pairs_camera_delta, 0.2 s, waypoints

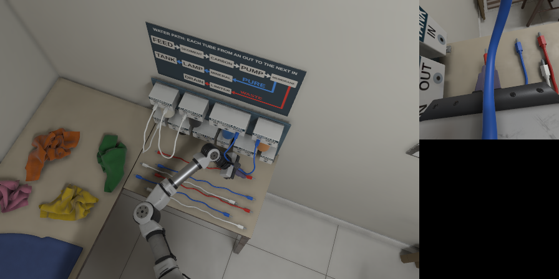R 154 162 1555, 67 48 56, -30 87 -39, 4. Base. Camera 1535, -1 -40 -91

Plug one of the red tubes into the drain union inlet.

position x=-70 y=-11 z=-66 rotation rx=-0.3 ry=-3.7 rz=-9.2 grip=-4 | base forward=+0 left=+0 turn_left=+0.0
